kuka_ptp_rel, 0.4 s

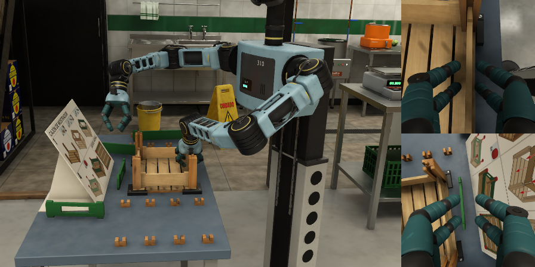R joints 78 65 -81 96 -80 62 -122, 543 -250 200, 26 43 -87, 86 -52 0, 20, tips 19 -18 131, 19 18 131, -19 18 131, -19 -18 131. L joints 57 5 -95 92 -106 53 -118, 279 -183 52, -23 -52 -82, -93 37 2, 20, tips 19 18 131, 19 -18 131, -19 -18 131, -19 18 131. Torso joints 762. Base. Camera 1007 1228 665, -46 -83 -30, -88 48 2

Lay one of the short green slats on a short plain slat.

R: GRIP(20.0)
L: PTP_REL {A1 5.85, A2 0.95, A3 4.57, A4 7.17, A5 3.25, A6 5.87, A7 5.62}
L: GRIP(20.1)
